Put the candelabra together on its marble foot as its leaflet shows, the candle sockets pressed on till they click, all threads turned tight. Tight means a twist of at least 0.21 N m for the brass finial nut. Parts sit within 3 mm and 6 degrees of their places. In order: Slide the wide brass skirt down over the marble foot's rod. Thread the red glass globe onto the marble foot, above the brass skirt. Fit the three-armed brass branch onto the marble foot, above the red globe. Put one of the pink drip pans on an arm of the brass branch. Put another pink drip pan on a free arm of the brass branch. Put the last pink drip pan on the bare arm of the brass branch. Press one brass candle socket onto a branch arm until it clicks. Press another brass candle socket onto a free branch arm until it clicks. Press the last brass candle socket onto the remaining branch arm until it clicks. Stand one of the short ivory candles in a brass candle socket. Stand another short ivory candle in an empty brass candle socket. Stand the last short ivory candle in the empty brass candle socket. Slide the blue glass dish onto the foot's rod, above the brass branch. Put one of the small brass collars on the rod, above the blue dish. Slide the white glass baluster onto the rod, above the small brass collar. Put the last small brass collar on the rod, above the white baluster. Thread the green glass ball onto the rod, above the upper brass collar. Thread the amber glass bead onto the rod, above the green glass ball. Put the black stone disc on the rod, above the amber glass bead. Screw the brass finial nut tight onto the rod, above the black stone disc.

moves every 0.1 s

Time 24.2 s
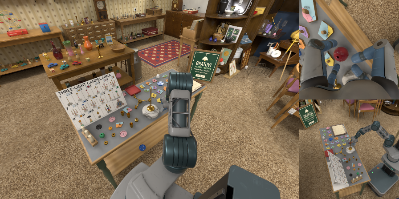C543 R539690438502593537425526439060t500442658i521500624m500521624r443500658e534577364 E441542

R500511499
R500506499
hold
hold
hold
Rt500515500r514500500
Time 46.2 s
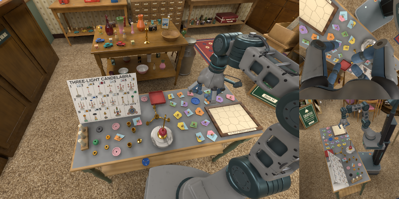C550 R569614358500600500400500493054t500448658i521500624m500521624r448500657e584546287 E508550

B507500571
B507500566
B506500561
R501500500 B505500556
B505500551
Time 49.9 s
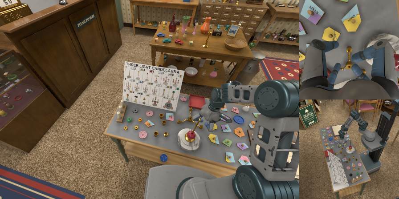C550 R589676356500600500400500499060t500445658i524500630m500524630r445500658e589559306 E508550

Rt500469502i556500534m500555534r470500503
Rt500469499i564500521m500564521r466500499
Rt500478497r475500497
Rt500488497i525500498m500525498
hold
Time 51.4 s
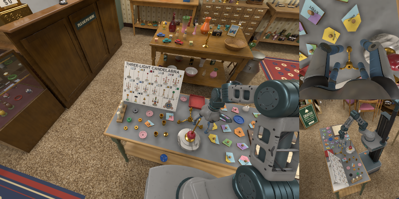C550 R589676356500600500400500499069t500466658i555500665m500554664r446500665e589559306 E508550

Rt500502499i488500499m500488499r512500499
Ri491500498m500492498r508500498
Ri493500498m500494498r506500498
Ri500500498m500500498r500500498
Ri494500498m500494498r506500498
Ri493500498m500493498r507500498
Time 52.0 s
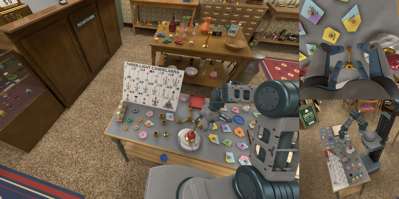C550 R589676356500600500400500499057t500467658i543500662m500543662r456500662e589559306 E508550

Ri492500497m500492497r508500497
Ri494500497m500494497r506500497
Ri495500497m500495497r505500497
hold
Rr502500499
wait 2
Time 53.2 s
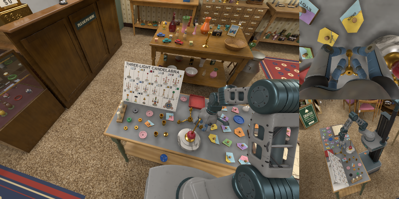C550 R589685356500600500400500499033t500475658i527500658m500527657r474500658e589563311 E508550

R499516500t500506500i495500500m500495500r506500500
R499508500t500506500i495500500m500495500r506500500
R500502500t500506500i495500500m500495500r506500500
Rt500506500i495500500m500495500r506500500
Rt500500499i495500500m500495500r503500500
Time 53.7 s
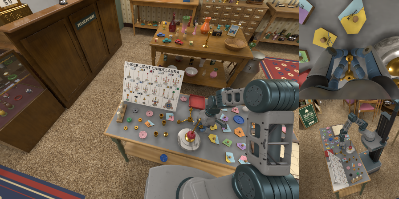C550 R589689356500600500400500499019t500483658i520500658m500521658r481500658e589565314 E508550

Rt500499499i495500500m500500499r501500499
Rt500513493i484500491m500483491r518500490
Rt500524487i470500480m500469480r533500479
Rt500523487i470500479m500468480r534500478
Rt500522488
Rr532500479
hold
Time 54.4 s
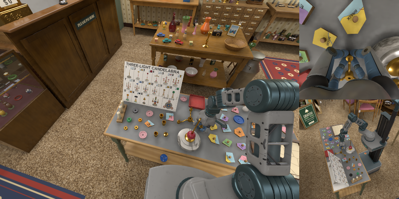C550 R589689355500600500400500499015t500485657i517500657m500518657r483500658e589565314 E508550

R500498500
R500492500
R500484500
R499471498
R499460496t500522487i469500479m500467478r535500476
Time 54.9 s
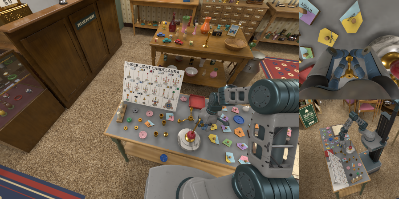C550 R589680355501600500400501499015t500485657i517500657m500519657r483500658e589561310 E508550

R498451492t500525485i466500476m499463474r538500472
R497448488t500527483i463500472m499460470r541500468
R496449483t500528482i461500470m499458468r543500466
R495450480m499459468
R495451477m499459468
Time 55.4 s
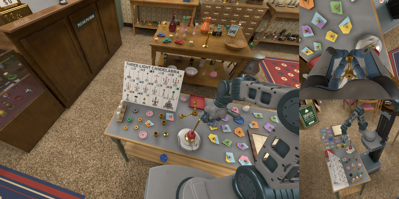C550 R587654347501600500400501499014t500485657i517500657m500518657r483500658e589549289 E508550

R495452474
R494453472
R493454471
R493455470
R494457470
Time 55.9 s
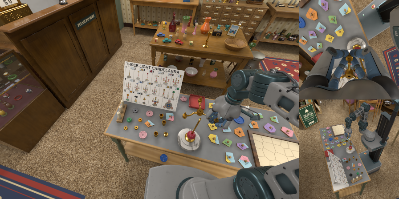C550 R584630331501600500400501499014t500485657i517500657m500518657r483500658e590545265 E508550

R495461472
R495466477
R496475483m499459468
R497483489m499459467r543500465
R499491495m499459467
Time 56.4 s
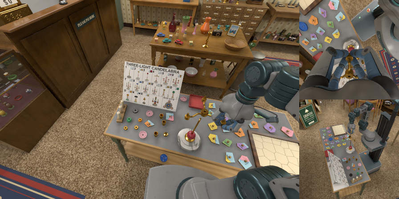C550 R582616322501600500400501499014t500485657i517500657m500518657r483500658e592546251 E508550

Rm499458467
R500499500500500501500m499458467
Rm499458467
R500499500501500501500m499458467
Rm498458467
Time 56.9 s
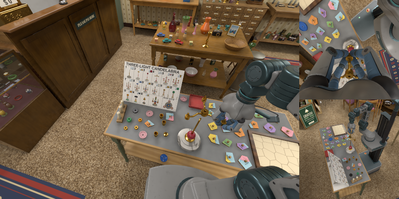C550 R582616322500600500400500499014t500485657i517500657m500518657r483500658e592546251 E508550

Rm498458467
R499500499501500501500m498458467
R496504497501499501500m498458467
R493508494m498458468
R494513495m498458468
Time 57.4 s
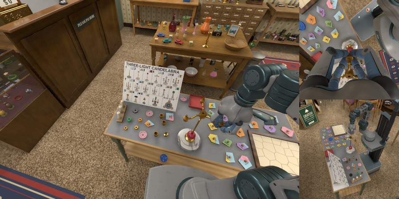C550 R580619320500600500400500498014t500485657i517500657m500518657r483500658e592546250 E508550

R496515498t499527483m498458467
R499515500t499527483m498458467
R500514500t499527483m498458467
R500517500t499527483m498459468
R500521500t499527483m498458467
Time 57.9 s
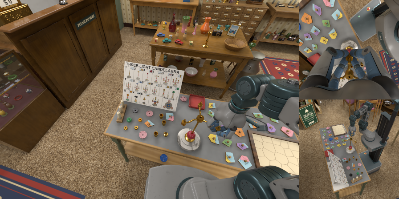C550 R580628320500600500400500498014t500485657i517500657m500518657r483500658e592546251 E508550

R500525500t499527483m498459468
R499528501t499527483m498459468
R499529501t499527483m498459468
R499529501t499527483m498459468
R499529501t499527483m498458468
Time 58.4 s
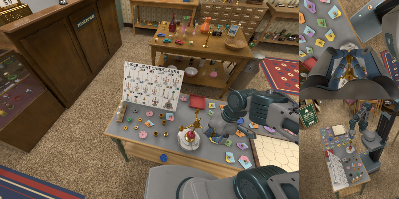C550 R579644320500600500400500498014t500485657i517500657m500518657r483500658e591545256 E508550

R500529501t499527483m498458467
R500529500t499527483m498459467
R499528500t499527483m498458467e494503518
R499527500t499527483m498458467e493505518
R499526500t499527483m498459467e494506517
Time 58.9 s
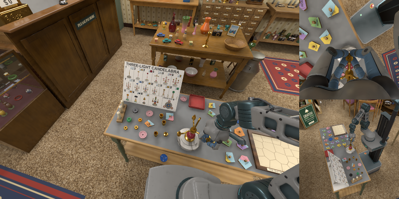C550 R579659320500600500400500498014t500485657i517500657m500518657r483500658e589546266 E508550

R500520501t499527483m497458467e497504514
R500514500t499527483m497459467e498504509
R499506500t499527483m497459467r543500464e499502504
Rt499527483m497459467e500501501
Rt499527483m497459467
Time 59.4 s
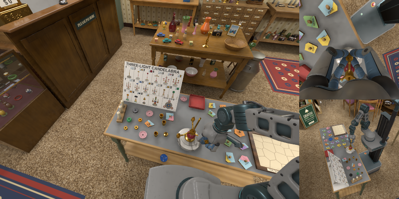C550 R579664320499600501400499498014t500485657i517500657m500518657r483500657e587547270 E508550

Rt499527483m497459467r543500465
R500500500t499521489i469500479m498467478r534500476
Rt500507496i489500494m499488494r513500493
Rt500499500i501500500m500501500r499500500
Rt500497500i503500500m500503500r497500500
Rt500495500i504500500m500505500r495500500
Rt500482499i517500499m500517499r483500499
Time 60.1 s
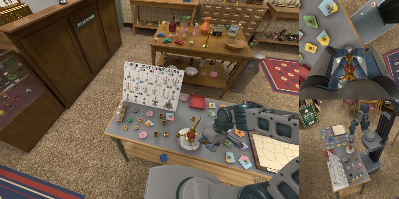C550 R579664320499600501400499498020t500482657i520500657m500521657r480500658e588547270 E508550

R500498500t500471500i528500500m500528500r472500499
R500490500t500477500i523500500m500521500r477500499
R500480500i513500500r486500500
R500466500
R498454500499502500500r499500500
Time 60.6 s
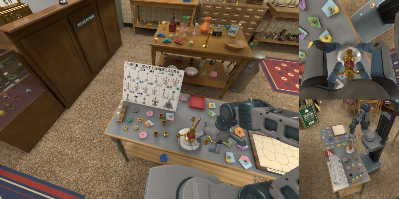C550 R579656320499600501400499498073t500454657i546500657m500546657r454500657e589545263 E508550

R494447499499504500500
R488446498499504500500
R477451496499504500500
R466460495499505500500
R455478493499505500500e502500504
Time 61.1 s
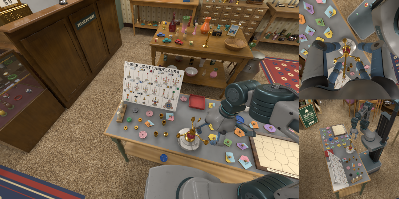C550 R570630318500600501400500506074t500453657i546500657m500546657r454500657e592545252 E508550

R448495492499505500500
R445509492499505500500e499500527
R445517496499504501500e497500537
R446520501499504501500e490500544
R446521504500504501500
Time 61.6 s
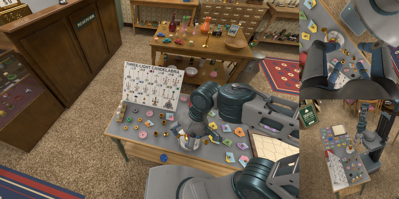C550 R542633315500600500401500515074t500453657i546500657m500546657r454500657e590545267 E508550

R446521510500505501500
R448521515500505501500
R451521521500504501500
R453521526500504501500
R455522530500505501500
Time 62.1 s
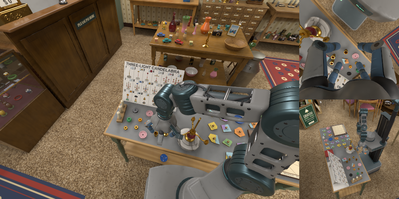C550 R516644324500600500403501523074t500453657i546500657m500546657r454500657e570547288 E508550

R458524532501505501500
R462530531501505501500
R466537527501505501500
R472544522501505501500
R479549517501504501500e468526523
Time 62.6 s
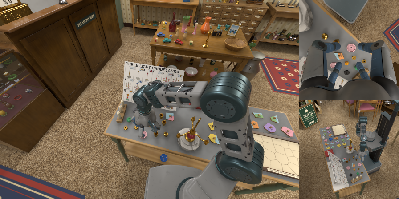C550 R498659338500600499405501531074t500453657i546500657m500546657r454500657e548557306 E508550

R486548512501504501500e474526518
R493544507501504501500e479525514
R497534503501503501500
R499523501
R500512500
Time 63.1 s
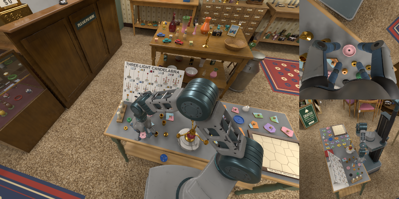C550 R493681342500600500407500537074t500453657i546500657m500546657r454500657e538568313 E508550

R500504501500501500500
R501500500
hold
R500501500t500504500i495500500m500495500r504500500
R500509500
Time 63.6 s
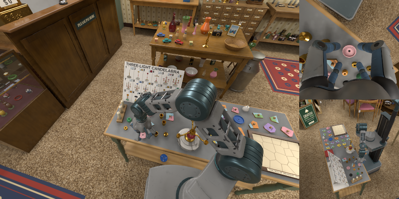C550 R493682342500600500407500538072t500454657i545500657m500546657r454500657e537569313 E508550

R500516500t500504500r504500500
R500518499t500504500i496500500m500495500r504500500
R500515499t500504500i496500500m500496500r504500500
R500509500t500504500i496500500m500496500r504500500
Rt500504500i496500500m500496500r504500500
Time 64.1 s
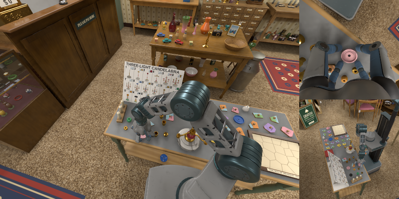C550 R493690342500600500407500538058t500461657i539500657m500538657r461500657e534572315 E508550

Rt500504500i496500500m500496500r504500500
Rt500504500i496500500m500496500r504500500
Rt500504500i496500500m500496500r504500500
Rt500504500i496500500m500496500r504500500
Rt500504500i496500500m500496500r504500500
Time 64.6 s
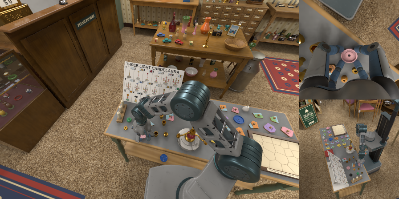C550 R493690342500600500408500538048t500467657i534500657m500533657r466500657e535572315 E508550

Rt500504500i496500500m500501500r504500500
Rt500501500i499500500m500499500r501500500
R500500500t500503499i494500498m500493498r506500498
R500493500t500507497i488500496m500487496r512500496
R502483499t500510496i484500494m500485494r515500494
R508471497500501500500i485500494
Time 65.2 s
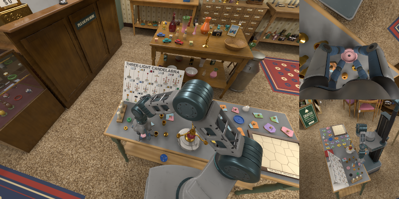C550 R493685342500600500408500538043t500469657i531500657m500531657r469500657e536570314 E508550

R516463495500502500500
R526460493500502500500
R534461491500502500500
R540463489500503500500
R543466488499503499500
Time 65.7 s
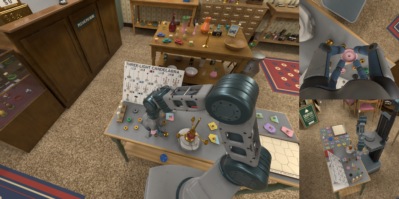C550 R507666338499600501409499542043t500469657i531500657m500531657r469500657e553556303 E508550

R545469488499503499500e540483471
R546471488499503499500
R546471487499503499500
R545472487499503499500
R541475489
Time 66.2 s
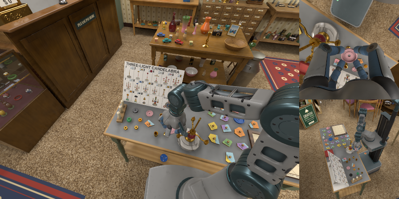C550 R531650332499600500412499547043t500469657i531500657m500531657r469500657e574547287 E508550

R536478490500502500500
R527484493
R518489495499501499500
R509495498499501499500
hold
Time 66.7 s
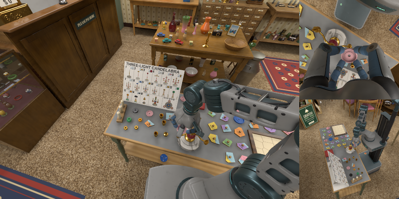C550 R544643328499600500413499549043t500469657i531500657m500531657r469500657e583545276 E508550

hold
hold
R499507501
R498515502
R498520501
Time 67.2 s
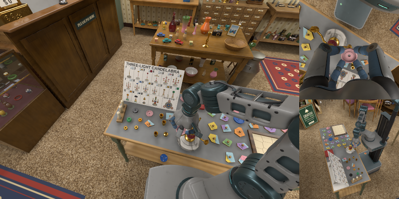C550 R544646329500600500413500549043t500469657i531500657m500531657r469500657e582546278 E508550

R498521501
R499518500
R500514500
R500512500t500508497i486499494m500487495r514499494
R500512500i486499494r514499494
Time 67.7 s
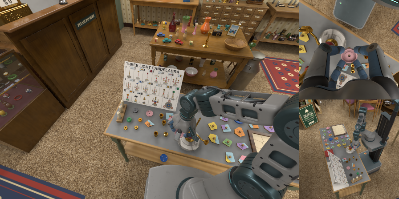C550 R543655329500600500413500549043t500469657i531500657m500531657r469500657e579547283 E508550

R500512500i486499494r514499494
R500510500i486499494r514499494
Ri486498494r514498494
Ri486498495r514498495
R500500500i486498495r514498495
Ri486498495r514498495
Rt500506498i489499496m500490497r511499496
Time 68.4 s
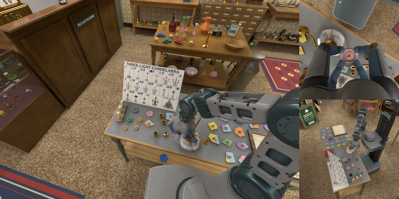C550 R543659329500600500413500549043t500469657i531500657m500531657r469500657e577547285 E508550

Rt500502499i496500499m500497499r504500499
R500499500t500499500i501500500m500501500r499500500
Rt500497500i503500500m500503500r497500500
R500499500t500495500i505500500m500505500r495500500
R500492500500499500500t500486500i514500500m500514500r486500500
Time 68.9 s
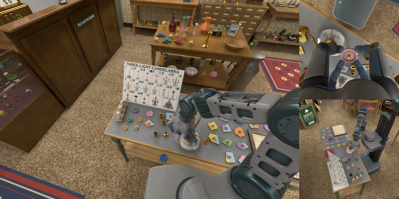C550 R543658329500600500413500549052t500464657i536500657m500536657r465500657e577547285 E508550

R498484502500497500500i512500500m500512500r488500500
R492481511500493500500t500492500r491500500
R484484522500490500500i503500500
R476495533500486499500
R471507540500484499500
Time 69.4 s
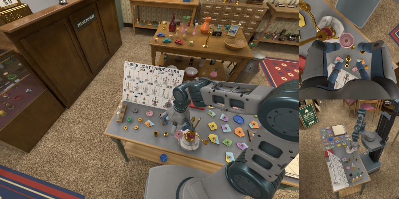C550 R535652339500600500405500532073t500454657i546500657m500546657r454500657e575548289 E508550

R469516542500483500500e470517541
R469520542500483500500
R471522540501483500500
R470523541501483501500
R471524540501483501500
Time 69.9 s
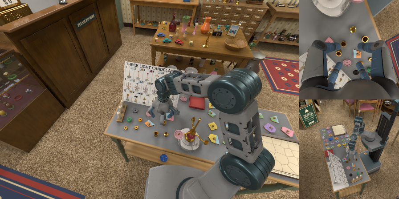C550 R519663361500600499400500501073t500454657i546500657m500546657r454500657e559558312 E508550

R471525540501483501500
R471527539502483500500
R473528537502484500500
R477526531501486501500
R482524525501488501500
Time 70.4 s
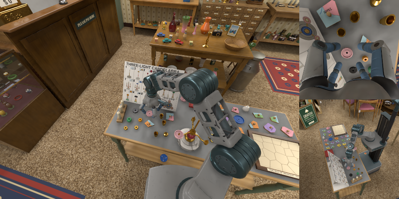C550 R506677379500600499404500473073t500454657i546500657m500546657r454500657e544572330 E508550

R489520516501491501500
R494515509501494500500
R498508504
hold
hold
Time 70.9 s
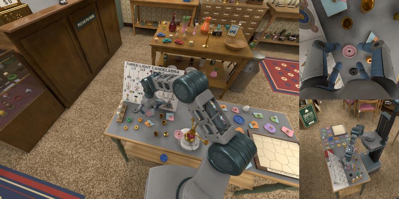C550 R503682383500600500406500466073t500454657i546500657m500546657r454500657e540577335 E508550

hold
R500508500t500504500i496500500m500495500r504500500
R500517499
R500519500t500504500i496500500r504500500
R500515500t500504500i496500500m500496500r504500500e500511501
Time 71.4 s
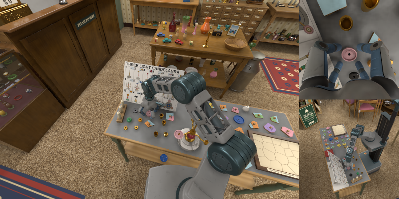C550 R503688383500600500406500466065t500458657i542500657m500542657r458500657e539580337 E508550

R500508500501500501500t500504500i496500500m500496500r504500500e501507500
Rt500504500i496500500m500496500r504500500
Rt500504500i496500500m500496500r504500500
Rt500504500i496500500m500496500r504500500
Rt500504500i496500500m500496500r504500500
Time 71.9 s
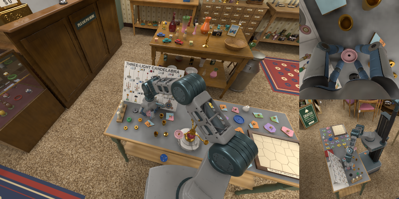C550 R503689383500600500406500466054t500464657i538500657m500537657r463500657e539581337 E508550

Rt500504500i496500500m500496500r504500500
Rt500504500i496500500m500496500r504500500
Rt500504500i496500500m500496500r504500500
Rt500499500i496500500m500496500r504500500
R500500500i496500500m500501500r504500500
R501494500t500502499i497500499m500496499r503500499
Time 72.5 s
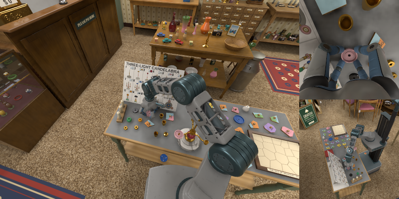C550 R503689383500600500406500466046t500467657i533500657m500533658r468500657e539581337 E508550

R503486499t500507498i491500497m500490497r509500497
R510478496500499500500t500511497i486500494m500484494r514500494
R519475491500498500500i485500494r515500494
R530473487500497500500m500485494
R537472484500497499500
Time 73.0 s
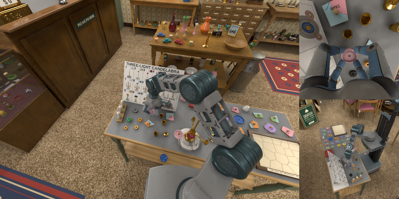C550 R511678380499600501407500464043t500469657i532500657m500531657r469500657e546573331 E508550

R540472483499497499500
R540473482499497500500
R541475482499497500500
R542475482499497500500
R542475482499497500500
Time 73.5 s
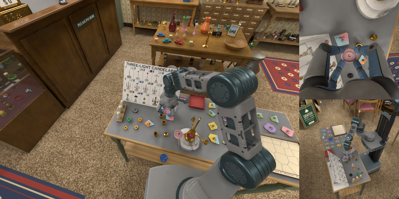C550 R533664371499600501409500459043t500469657i532500657m500531657r469500657e563560317 E508550

R542476482499497499500
R541476482499497499500
R541476482500497500500
R541476482500497500500
R541476482499497500500
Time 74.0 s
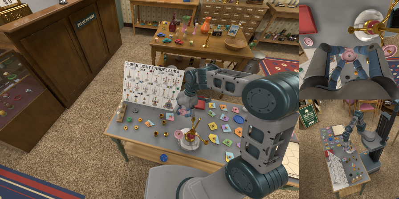C550 R555651361499600501412500453043t500469657i532500657m500531657r469500657e577551301 E508550

R536479485499497499500
R531482487
R522487490499499499500
R514491494499499500500
R507496498
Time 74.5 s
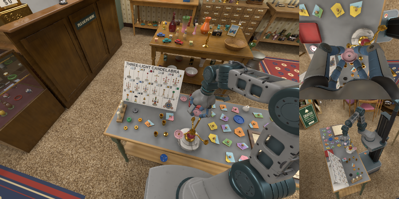C550 R569643355500600500413500450043t500469657i532500657m500531657r469500657e584548290 E508550

hold
R500500500
hold
R500501500
R499507501
R498515502
